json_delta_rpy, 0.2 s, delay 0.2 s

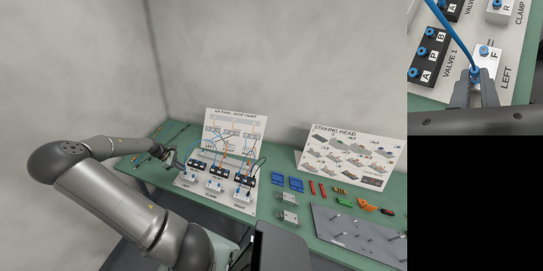R 267 -326 102, -60 -23 -76, -36 93 0, 11. Base. Head -67 39. Camera -33 71 730, 31 -71 -63, -92 -40 0

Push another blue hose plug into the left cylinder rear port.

{"arm": {"position": {"x": 0.7, "y": 0.6, "z": -7.1}, "grip": 0.00}}
